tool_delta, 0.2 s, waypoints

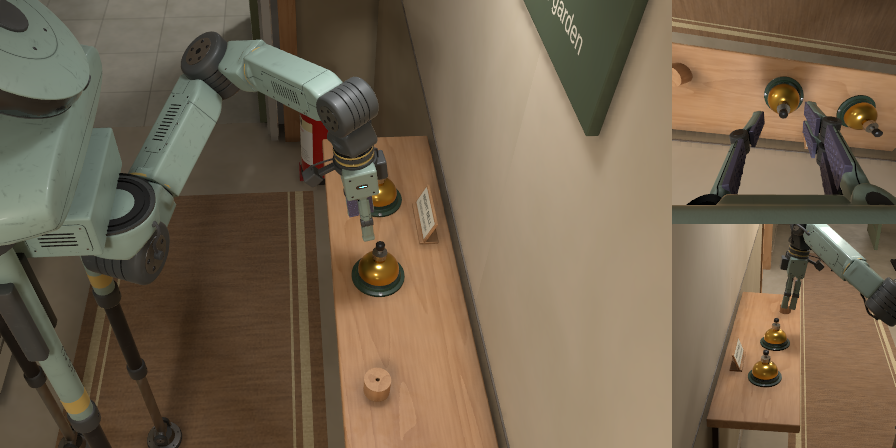R 55 887 826, 14 99 2, -19 1 98, 50. Camera 1049, 1 74 68, 100 -1 0

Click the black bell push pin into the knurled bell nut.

R513501487500493500500
